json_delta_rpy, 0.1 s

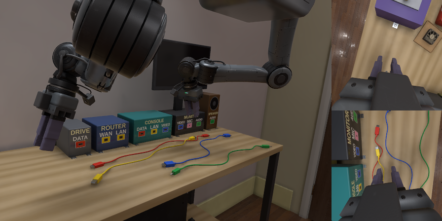R 334 -176 150, 6 -34 -94, -98 -17 0, 27. L 238 445 149, -4 34 -94, 99 13 0, 27. Base. Camera -337 584 347, 73 -65 -19, -66 -75 6

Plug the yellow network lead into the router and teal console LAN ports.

{"base": {"forward": 5.7, "left": -27.5, "turn_left": 0.0}}
